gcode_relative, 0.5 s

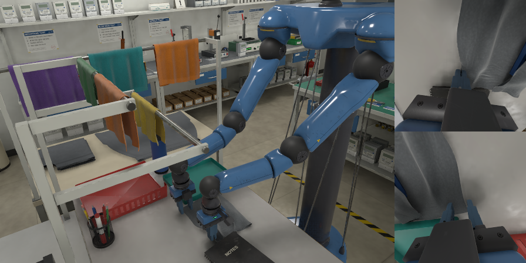R 618 -146 18, -7 0 -100, 100 -6 -7, 33. L 615 35 13, 0 0 -100, -100 5 0, 2. Base. Camera 1057 674 834, -48 -76 -45, -83 56 -5

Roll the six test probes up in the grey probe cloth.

T1 G91 G1 X0.3 Y0.0 Z-6.1
T2 G91 G1 X0.0 Y0.0 Z0.0 A0.0 B0.0 C0.0 S5.0
